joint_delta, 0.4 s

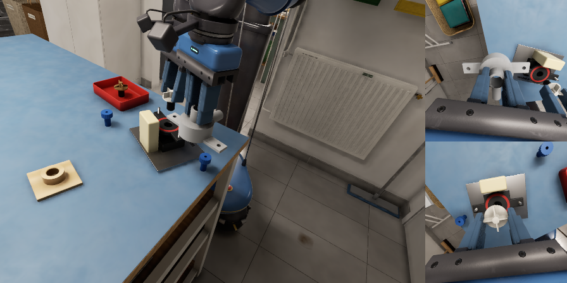R joints -29 30 77 -9 -101 -123, 571 14 154, 16 -8 -98, -50 -87 -1, 41. L joints -8 48 53 0 -101 160, 682 131 202, 1 1 -100, -47 -88 -1, 25. Torso joints 805. Base. Camera 1016 264 418, -76 -22 -61, -40 90 17

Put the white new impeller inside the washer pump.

R500493515499493499491 L498492522499489503490 B492499491
